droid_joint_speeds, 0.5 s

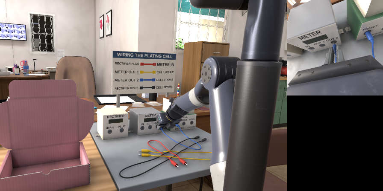R joints 13 28 86 30 22 -37, 654 -92 50, 75 2 -66, 2 -100 -1, 12. Torso joints 218. Base. Camera -258 402 396, 90 -39 -18, -39 -92 3

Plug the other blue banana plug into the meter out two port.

[-0.02, 0.06, -0.09, -0.06, 0.02, 0.07, 1.00, 0.000, -0.001, 0.000, -0.001]
